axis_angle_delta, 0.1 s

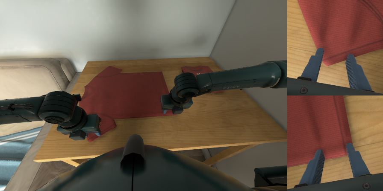R 390 -147 26, 25 0 -97, 1 -100 1, 40. L 303 186 27, 13 0 -99, 1 -100 0, 40. Base. Head -4 47. Camera 109 -5 439, 68 -5 -73, -7 -100 0

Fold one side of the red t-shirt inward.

right position: 0.1 -0.1 -0.8
left position: 0.1 -0.1 -0.8; rotation: -0.63 -0.62 0.46 0.1
base: 0.0 0.0 0.0
